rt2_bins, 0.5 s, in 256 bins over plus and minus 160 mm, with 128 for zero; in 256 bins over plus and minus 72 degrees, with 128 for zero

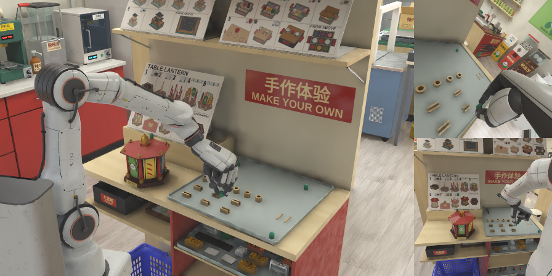R 427 -333 101, -1 -2 -100, -2 -100 2, 1, tips 21 51 176, 23 83 178, 9 63 89, -14 60 80, -31 60 72. Base. Camera -814 -572 831, 90 21 -39, 22 -97 0

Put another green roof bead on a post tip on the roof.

0 158 212 149 127 129 128 254 128 128 128 128 128 128 128 129 127 128 129 127 128 128 128 128 128 128
